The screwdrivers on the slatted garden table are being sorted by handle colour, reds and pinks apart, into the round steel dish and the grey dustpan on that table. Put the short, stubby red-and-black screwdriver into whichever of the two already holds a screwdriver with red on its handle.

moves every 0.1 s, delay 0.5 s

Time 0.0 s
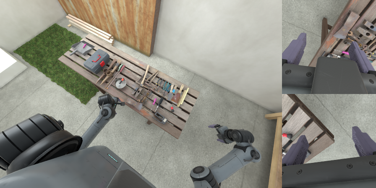C569 R644699244503600507542505409094e576639193 L454693295509599505526493596094e412643215

hold
B499502505
B497506518
B494511535
B492516550
B490519560
B488520566
B488520565
B490519559
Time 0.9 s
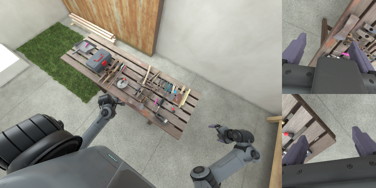C569 R645698244503600507542505409094e577639192 L454693294509599505526493596094e413643216

B492515549
B494510534
B497505517
hold
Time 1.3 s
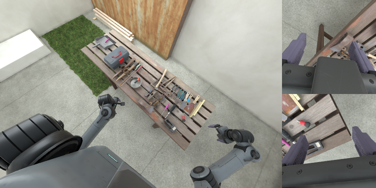C569 R644699244503600507542505409094e577639190 L454693295509599505526493596094e414643217

hold
hold
hold
hold
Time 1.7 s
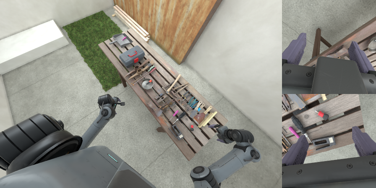C569 R644699244503600507542505409094e577639192 L454693295509599505526493596094e413643215

hold
R499503501503495497468
R498507501507489493500
R495511501510483491500
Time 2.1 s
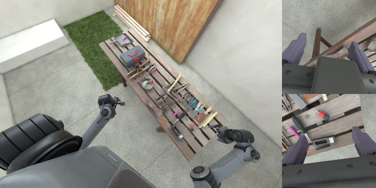C569 R644699244503600507542505409094e576639193 L454693295509599505526493596094e412643215

R494511502513480489500
R494511503514479488500e490507454
R493512503514478487500e489504457
R493512504514478487500e490502462
R493511504514478487500e491500468
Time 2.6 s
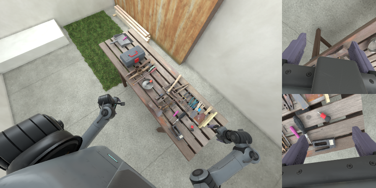C569 R644700244507599512549507413094e575641188 L454693295509599505526493596094e412643215

R493509503514479488500e496497471
R493508503513481489500e504493472
R495507502511484490500e509491476
R496506501509487492500e510491482
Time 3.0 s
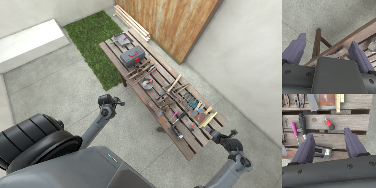C569 R641705245516593534575511435062e572643170 L454693295509599505526493596094e412643215

R496505501506491495500e508492489
R498503500503495497500e506495494
R499501500
hold
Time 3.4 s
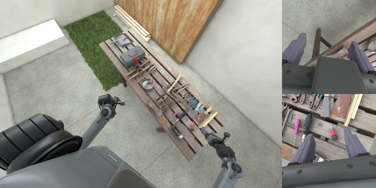C569 R638710247518580557593506463062e570642157 L454693295509599505526493596094e412643215

hold
hold
R500501500
R500504500e501503500 L500504500e500503500
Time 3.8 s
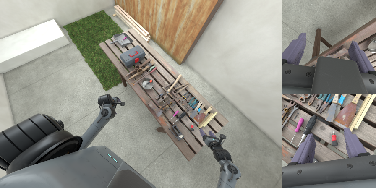C569 R636712247516573566597500478062e574639151 L454693295509599505526493596094e412643215

R500509500e501509500 L500510500e500510500
R500516500e501516500 L500516500e500517500
R500521500501500500500e500520501 L500521500e502520499
R500526500e500521502 L500526500e507521496
R500524500e501521502 L500524500e505521497
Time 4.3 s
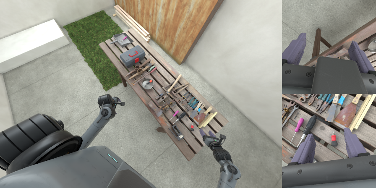C569 R636712247516573567597500478062e574639151 L454693295509599505526493596094e412643215

R500522500e500521501 L500522500e502521499
R500521500e500521500 L500521500e500521500
R500520500e500521500 L500520500e499521501
R500519500e501520500 L500519500e498520501
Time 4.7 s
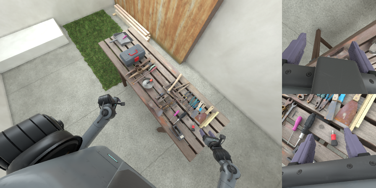C569 R636712247515573567597500478062e574639151 L454694295509599505526493596094e413643215

R500519500e500520500 L500519500e499520500
R500520499e500520500 L500520500e500520500
R500520499e500520500 L500520500e500520500
R500520500e501520500 L500519500e499520500
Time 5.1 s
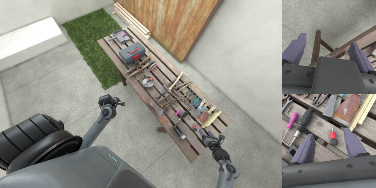C569 R636714247515572567597500478062e574639152 L454695295509599505526493596094e415643214

R500519500e501520500 L500519500e498520501
R500515500e500520499 L500516500e494520503
R500510500e500516498 L500510500e492516504
Re500507499
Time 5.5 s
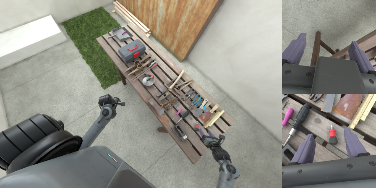C569 R636713247515572567597500478062e574639151 L454695295509599505526493596094e415643214

hold
hold
hold
hold
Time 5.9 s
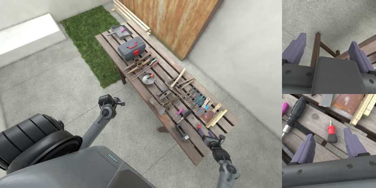C569 R636713247516572567597500478062e574639151 L454694295509599505526493596094e414643215

R502510508500501500494e508499507
R504520514500502500500e514497513
R505524516500503500500e516497517
R505525515500503500500e514497520
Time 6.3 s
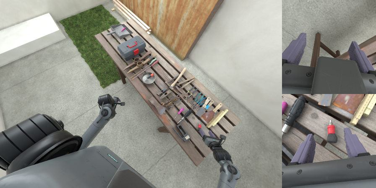C569 R636712247516572567597500478062e574639151 L454693295509599505526493596094e412643215

R504523512e511498520
R503520510499501500500e509498519
R502517508e508498517
R502514506e507497514
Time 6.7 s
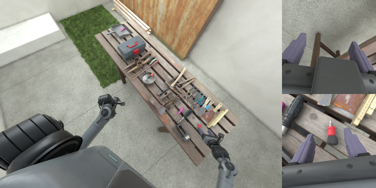C569 R637716251516572567597500476062e577638154 L454693294509599505526493596094e412643215

R501510504e504498511
R501507503e501500508
Re500500505
hold
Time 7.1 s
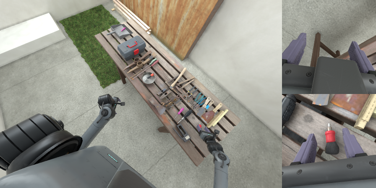C569 R639726256518573566596500474056e582637162 L454693295509599505526493596094e412643215

R500500500
L500501500
hold
R500500500500500500460
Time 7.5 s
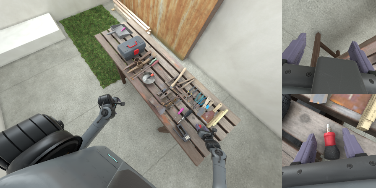C569 R639731258518573566596500473056e584636168 L454693295509599505526493596094e412643215

R500500500500500500460
R500500500500500500460
hold
R500500500500500500460
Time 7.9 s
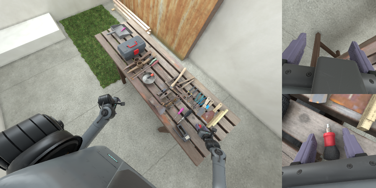C569 R639731258518573566596500473056e584636168 L454693295509599505526493596094e412643215

R500500500500500500464
hold
hold
R499498500
R497489499
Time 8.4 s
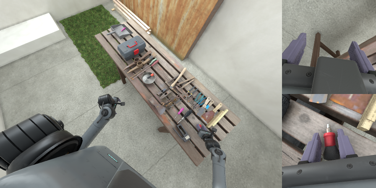C569 R639731259518573566596500473029e584636168 L454693295509599505526493596094e413643215

R494478498500501500500
R491472496500507500500
R488471496501513500500
R488476496501516500500
R490481496500518500500
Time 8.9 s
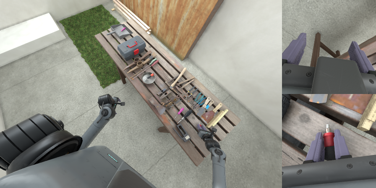C569 R639731259518573566596500473024e584636168 L454693295509599505526493596094e413643215

R491485496500519500500e476509488
R489487495500519500500e474510492
R487488494500519500500
R487489494500519499500
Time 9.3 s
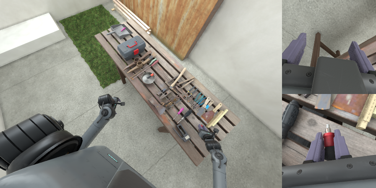C569 R635720257525573564593500464024e581636155 L454693295509599505526493596094e413643215

R486490495500519499500
R486491495500519500500
R485493493500519500500
R484494493500518500500
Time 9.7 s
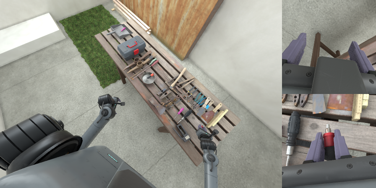C569 R631713255541573555580500439024e571639149 L454693295509599505526493596094e413643215

R483494493500519500500e489508516
R483495493499519499500e498506520
R483496494499518499500e508504523
R486497493499517499500e506504525
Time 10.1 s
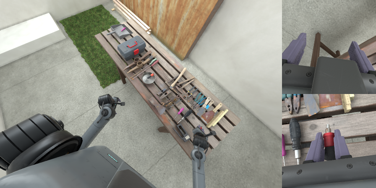C569 R625708253555573541559500419024e563643150 L454693295509599505526493596094e413643215

R488497494500515500500
R489498496500512500500
R493499497499508500500
R497499498499505499500
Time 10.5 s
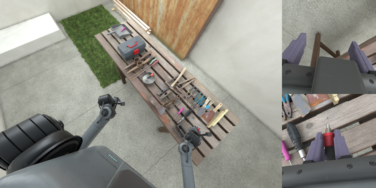C569 R617705249564573524534501406024e559646155 L454693295509599505526493596094e413643215

R499499499
R500499500
hold
hold
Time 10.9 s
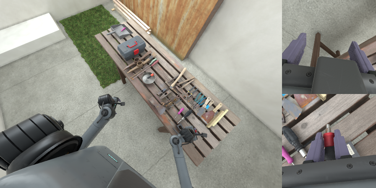C569 R611704247567573509512501401024e559647165 L454693295509599505526493596094e412643215

hold
hold
R501500500
hold
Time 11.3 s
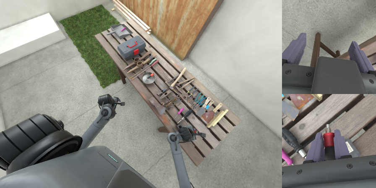C569 R610704246568573505508500400024e559648168 L454693295509599505526493596094e412643215

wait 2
B502502503
B506509513
B513519527
B519528542
B524537554
B528543562
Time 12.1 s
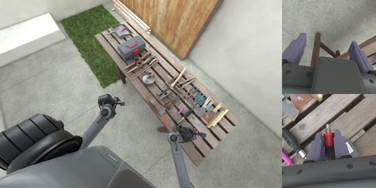C569 R610704246568573505508500400024e559648168 L454693295509599505526493596094e412643215

B531548568
B532550572
B531550573
B530548570
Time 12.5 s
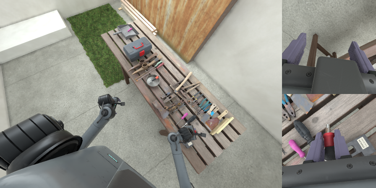C569 R610704246568573505508500400024e559648168 L454693294509599505526493596094e412643215

B528544564
B524538555
B519530543
B514521530
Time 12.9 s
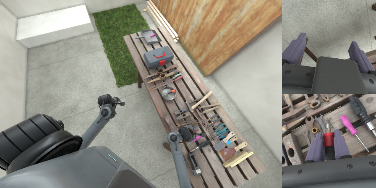C569 R610704246569573505508500400024e559648168 L454693295509599505526493596094e412643215

B507510516
hold
hold
hold
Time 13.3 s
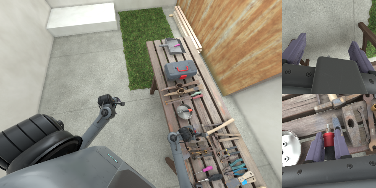C569 R610704247568573505508500400024e559648168 L454693295509599505526492596094e413643215

hold
hold
hold
hold
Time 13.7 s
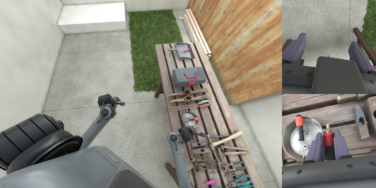C569 R610704246568573505508500400024e559648168 L454693295509599505526493596094e413643215

R505504510501499504500
R509508519501498509500
R512509524501497511500
R512509525502497512500
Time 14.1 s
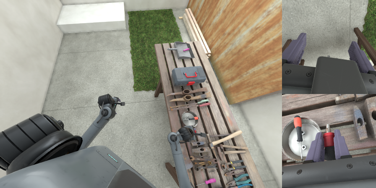C569 R610704246568573505508500400024e559648168 L454693295509599505526493596094e412643215

R511510523502497512500
R509512521502497511500
R507516517502498510500
R505519512502498508500
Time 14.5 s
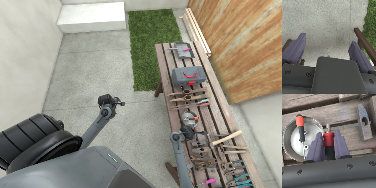C569 R612706250564577507509501400024e559648169 L454693295509599505526493596094e412643215

R502520506501499505500
R500520502501499503500e491501511
R500519501
R500516500500500500500
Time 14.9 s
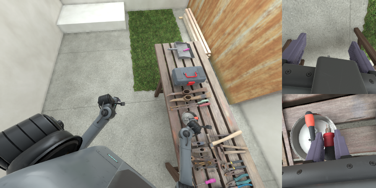C569 R617711260549586511513505401024e555649176 L454693295509599505526493596094e412643215

R501513500
R501511500
R500508500
R500506500
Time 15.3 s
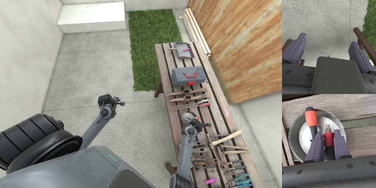C569 R618719264541590513514508401024e550649183 L454693295509599505526493596094e412643215

R500503500
hold
hold
hold
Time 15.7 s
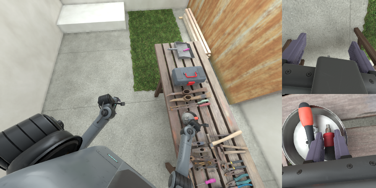C569 R619726264541590513514508401024e550649185 L454693295509599505526493596094e412643215

hold
hold
R499500499
hold
hold
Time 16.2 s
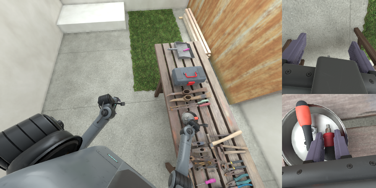C569 R618727264541590513514508401024e550649185 L454693295509599505526493596094e412643215

hold
R501500500500500500510
R501500500500500500506
hold
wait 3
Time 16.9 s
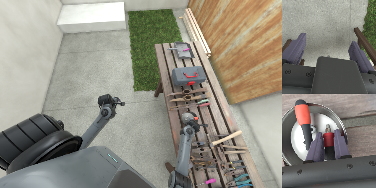C569 R618727263541590513514508401024e550649185 L454693295509599505526493596094e412643215

R499499500
R499493500
R500486500
R501479500
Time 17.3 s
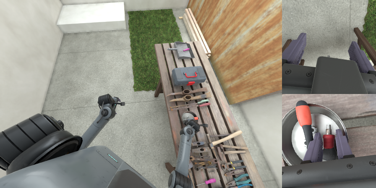C569 R618727263541590513514508401030e550649185 L454693295509599505526493596094e412643215

R500474500500500499500e501500493
R498469500500500497500
R494466499499500494540
R487466498498501490540
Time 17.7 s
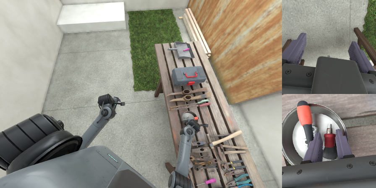C569 R618725263541590513514508401030e550649184 L454693295509599505526493596094e412643215

R479468497498501487540
R475473497498500487540
R476478495498500488540
R480483499499500491533e547478525
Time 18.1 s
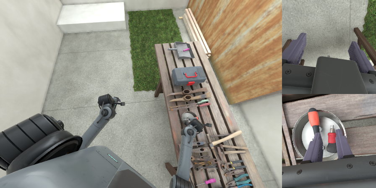C569 R618713263544589513514508401030e551650181 L454693295509599505526493596094e413643215

R487489500500501494500e553470527
R495493498499501496500e550466525
R499496495498501497500e537471519
R500498497
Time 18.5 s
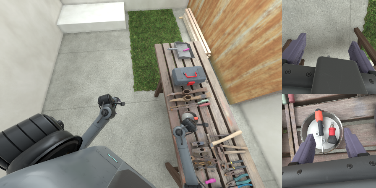C569 R608700262559580511515502401068e566646175 L454693295509599505526493596094e413643215

hold
hold
hold
hold
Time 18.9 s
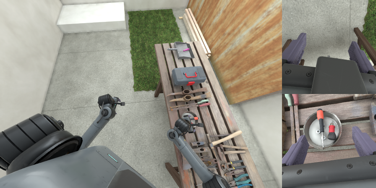C569 R603695261566574510515500401094e586634185 L454693295509599505526493596094e413643215

hold
R501500500
hold
hold
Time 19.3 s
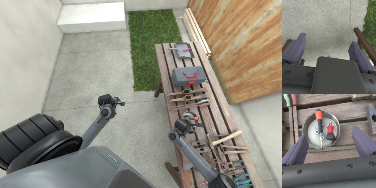C569 R603695261566574509514500401094e591630188 L454693295509599505526493596094e413643215

hold
hold
hold
hold
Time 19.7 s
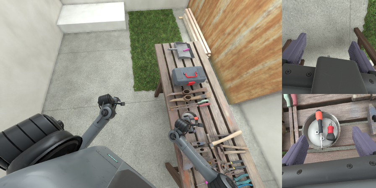C569 R603695261566574509514500401094e591631187 L454693295509599505526493596094e413643215

hold
hold
hold
hold
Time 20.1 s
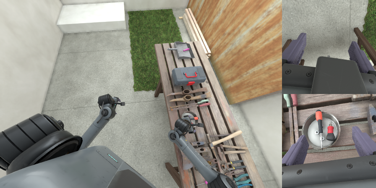C569 R603695261567574509514500401094e591631187 L454693295509599505526493596094e413643215

hold
hold
hold
hold
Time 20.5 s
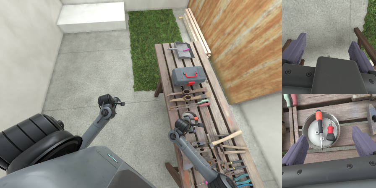C569 R603695261567574509514500401094e591631187 L454693295509599505526493596094e413643215

done
